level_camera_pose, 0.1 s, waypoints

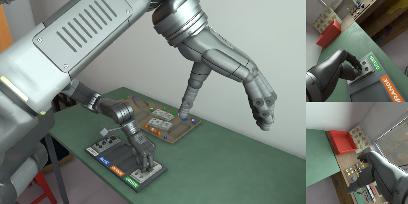R 100 189 332, 0 100 0, 99 0 -14, 96, tips 15 -12 123, 21 106 124, 4 106 125, -13 107 122, -28 104 102. L -57 623 694, 4 100 -3, -71 5 70, 4, tips 15 -37 124, 24 -53 125, 6 -58 125, -10 -43 56, -22 -42 51. Base. Camera 661, -1 45 89, 100 3 0
R525547333500600500599500486096t500500500i500500500m500500500r500500500l500500500 L486656424504600497429505570004t500500500i500500500m500500500r500500500l500500500 B500500500

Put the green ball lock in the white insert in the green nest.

L486656424504600497429505570000t500498500i500501500m500503499r500501500l501501501 B501500500
